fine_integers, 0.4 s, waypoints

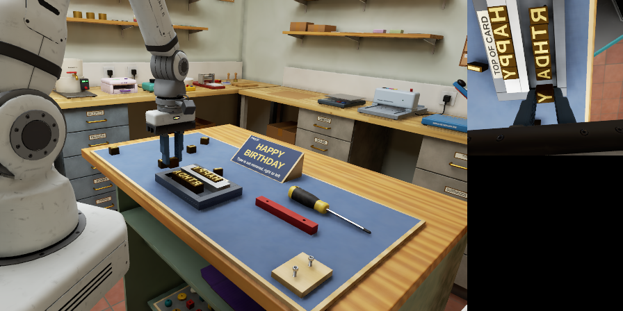R 434 -43 74, 0 -1 -100, -87 50 -1, 25. Base. Camera -251 -420 360, 90 28 -33, 32 -95 5
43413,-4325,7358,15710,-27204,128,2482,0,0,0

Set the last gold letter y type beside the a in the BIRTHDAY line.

43449,-4334,6182,15652,-27100,86,1899,4,0,1
